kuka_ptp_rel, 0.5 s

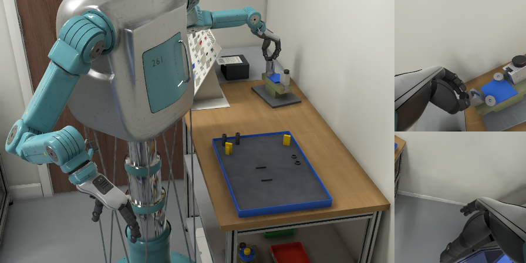R joints -22 29 46 124 53 -83 -15, 287 -482 1093, 0 0 -100, 100 0 0, 96, tips 15 -12 123, 21 106 124, 4 106 125. L joints -35 42 58 71 47 -50 8, 123 783 1009, -1 0 -100, -49 -87 0, 21, tips 16 -29 124, 24 -64 125, 6 -67 125. Torso joints 514. Base. Camera 910 -1150 1888, -44 73 -52, 86 51 -1

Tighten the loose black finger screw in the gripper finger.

L: PTP_REL {A1 21.21, A2 0.26, A3 -7.14, A4 -2.41, A5 -39.94, A6 -28.48, A7 54.88}
L: GRIP(24.6)
L: SET_thumb({thumb_x -0.4, thumb_y 2.7, thumb_z 0.5})
L: SET_index({index_x 0.0, index_y -2.0, index_z 0.5})
